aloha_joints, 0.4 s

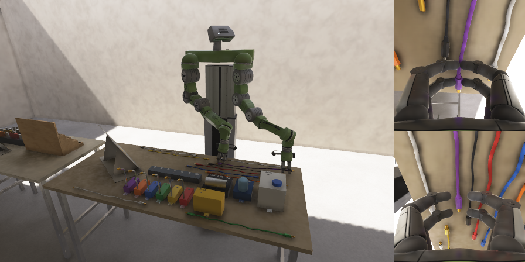R joints -48 -5 72 11 27 -98 78, 378 117 26, 0 -8 -100, 100 1 0, 26, tips 18 -21 131, 18 21 130, -18 21 130, -18 -21 130. L joints 46 -4 53 38 29 -102 -15, 391 536 23, 1 7 -100, -100 1 -1, 0, tips 19 8 130, 18 -7 130, -18 -13 130, -18 12 129. Torso joints 788. Base. Camera 1739 386 827, -88 -29 -38, -30 95 -3
[0.805, -0.061, 0.924, 0.666, 0.512, -1.778, -0.256, 0.00, 0.019, 0.008, 0.130, 0.018, -0.007, 0.130, -0.018, -0.013, 0.130, -0.018, 0.012, 0.129, -0.842, -0.084, 1.264, 0.184, 0.469, -1.707, 1.362, 0.21, 0.018, -0.021, 0.131, 0.018, 0.021, 0.130, -0.018, 0.021, 0.130, -0.018, -0.021, 0.130, 0.788, 0.000, 0.000, 0.000]

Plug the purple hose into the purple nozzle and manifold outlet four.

[0.805, -0.061, 0.924, 0.666, 0.512, -1.779, -0.255, 0.00, 0.018, -0.010, 0.115, 0.018, 0.020, 0.108, -0.018, 0.014, 0.110, -0.018, -0.014, 0.110, -0.854, -0.024, 1.142, 0.181, 0.430, -1.611, 1.330, 0.11, 0.018, -0.015, 0.131, 0.018, 0.015, 0.130, -0.018, 0.015, 0.130, -0.018, -0.014, 0.130, 0.788, 0.000, 0.000, 0.000]
